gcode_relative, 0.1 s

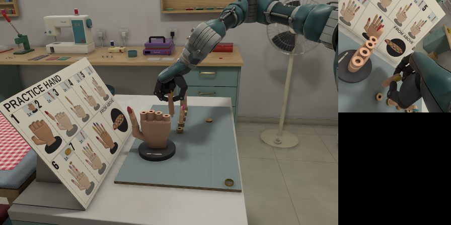R 542 -142 958, 0 -5 -100, 100 -4 0, 4, tips 18 33 106, 19 59 108, 6 44 64, -10 41 57, -21 40 52. Base. Camera 417 657 1290, 15 -90 -42, -99 -15 -3

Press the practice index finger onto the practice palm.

G91 G1 X6.1 Y7.5 Z11.1 A0.0 B0.2 C-7.3 S0.0
M100 (thumb) 0.1 2.0 -1.0
M100 (index) 0.4 -1.0 -1.9
